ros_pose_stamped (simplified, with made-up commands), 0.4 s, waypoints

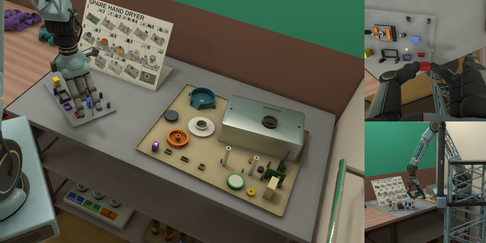R 346 394 974, 1 -5 -100, 19 -98 5, 19, tips 0 -22 175, 30 103 174, 0 20 178, -30 95 176. Base. Camera 196 -561 1823, 37 59 -72, 89 -44 9
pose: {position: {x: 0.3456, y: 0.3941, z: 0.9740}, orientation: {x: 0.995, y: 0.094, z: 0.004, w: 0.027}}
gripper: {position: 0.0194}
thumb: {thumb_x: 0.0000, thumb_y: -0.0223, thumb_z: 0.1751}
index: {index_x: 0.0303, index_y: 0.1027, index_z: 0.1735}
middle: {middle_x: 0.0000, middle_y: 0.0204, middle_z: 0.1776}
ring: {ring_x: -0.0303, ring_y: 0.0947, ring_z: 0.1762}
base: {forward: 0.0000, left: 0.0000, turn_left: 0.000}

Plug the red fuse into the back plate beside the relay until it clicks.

pose: {position: {x: 0.3380, y: 0.4039, z: 0.9154}, orientation: {x: 0.996, y: 0.085, z: 0.004, w: 0.025}}
gripper: {position: 0.0052}
thumb: {thumb_x: 0.0000, thumb_y: -0.0041, thumb_z: 0.1675}
index: {index_x: 0.0303, index_y: 0.1078, index_z: 0.1701}
middle: {middle_x: 0.0000, middle_y: -0.0086, middle_z: 0.1646}
ring: {ring_x: -0.0303, ring_y: 0.0943, ring_z: 0.1764}
base: {forward: -0.0006, left: 0.0000, turn_left: 0.000}
